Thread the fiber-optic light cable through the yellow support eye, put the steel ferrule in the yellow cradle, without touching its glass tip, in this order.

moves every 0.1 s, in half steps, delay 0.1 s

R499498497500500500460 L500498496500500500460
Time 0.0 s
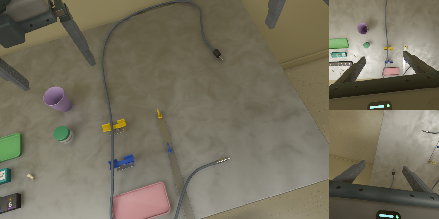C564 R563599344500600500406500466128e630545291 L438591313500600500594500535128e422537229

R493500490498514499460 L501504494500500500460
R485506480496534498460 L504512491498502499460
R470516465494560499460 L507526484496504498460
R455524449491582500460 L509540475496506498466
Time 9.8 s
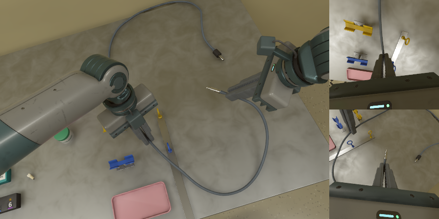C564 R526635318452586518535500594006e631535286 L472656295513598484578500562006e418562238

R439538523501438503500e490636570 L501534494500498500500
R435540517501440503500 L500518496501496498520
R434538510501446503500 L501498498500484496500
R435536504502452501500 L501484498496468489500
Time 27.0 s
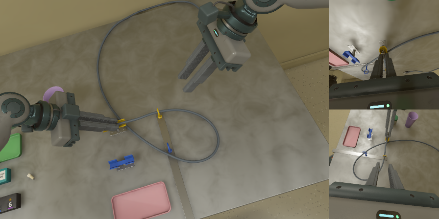C564 R500623320446583485473500596028e616558300 L449652307559579516474500597019e393578214

hold
hold
hold
hold
L501482498
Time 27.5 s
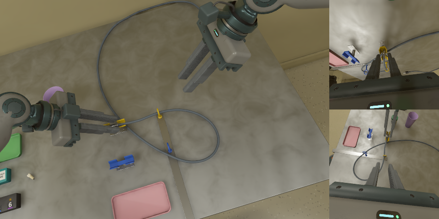C564 R500623320446583485473500596028e616558300 L449652307559579516474500597024e394578214

L499462497500500500536e505482504
L495426498e504464500
L492402494e504452495
L490400493
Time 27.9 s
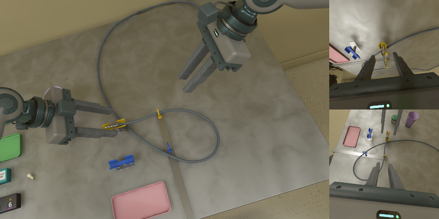C564 R500623320446583485473500596028e616558300 L448642307559579516474500597060e394573213

L490420493
L493452497
hold
hold
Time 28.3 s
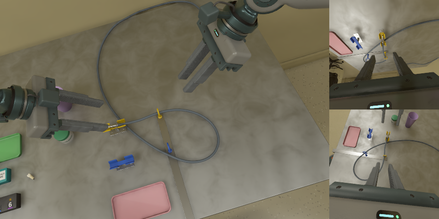C564 R500623320446583485473500596028e616558300 L446632306559579516474500597060e394568212

hold
hold
hold
hold
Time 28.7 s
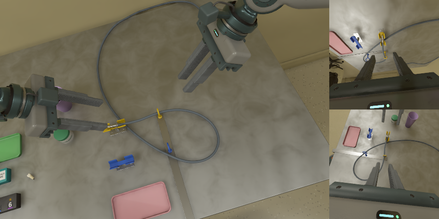C564 R500623320446583485473500596028e616558300 L446632306559579516474500597060e394568212

hold
hold
hold
hold
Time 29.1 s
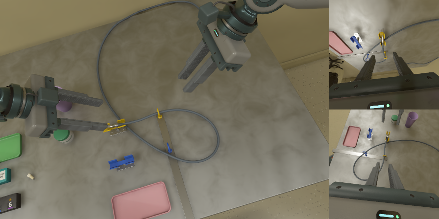C564 R500623320446583485473500596028e616558300 L446632306559579516474500597060e394568212

done
